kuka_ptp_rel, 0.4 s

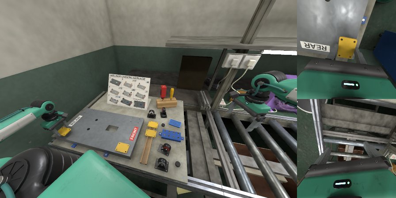R joints 102 33 -97 87 -80 91 -72, 638 -182 264, 0 -1 -100, 82 58 0, 110. L joints 106 128 -111 102 79 -85 -96, 172 734 84, 0 0 -100, -95 -31 0, 53. Torso joints 611. Base. Camera 114 33 642, 69 41 -59, 51 -86 0

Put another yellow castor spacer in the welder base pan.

R: PTP_REL {A1 0.00, A2 0.02, A3 0.00, A4 0.06, A5 -0.01, A6 -0.01, A7 0.04}
L: PTP_REL {A1 -0.02, A2 -0.06, A3 -0.41, A4 -0.41, A5 -0.02, A6 0.49, A7 -0.26}
L: GRIP(41.9)
